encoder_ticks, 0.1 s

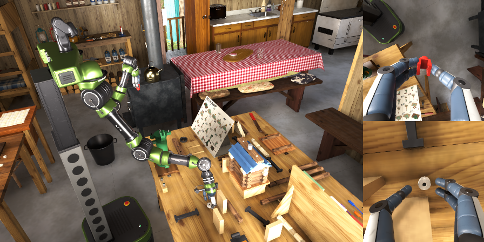R joints 44 24 61 -37 -67 -111, 439 -655 41, 0 0 -100, 25 97 0, 48, tips 0 -33 146, 12 32 147, -12 32 147. L joints 14 23 124 -23 -110 -161, 521 370 371, 0 1 -100, 67 74 1, 18, tips 0 18 144, 12 -17 145, -12 -18 145. Torso joints 719. Base. Camera -147 -1408 1190, 43 73 -54, 84 -54 -7
2552,2318,2746,1626,1280,790,48,0,-33,146,12,32,147,-12,32,147,2203,2308,3455,1785,801,214,18,0,18,144,12,-17,145,-12,-18,145,719,0,0,2048

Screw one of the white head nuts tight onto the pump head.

2552,2328,2690,1613,1317,822,48,0,-33,146,12,32,147,-12,32,147,2203,2308,3455,1785,800,214,4,0,-5,134,12,3,137,-12,4,135,719,0,0,2048
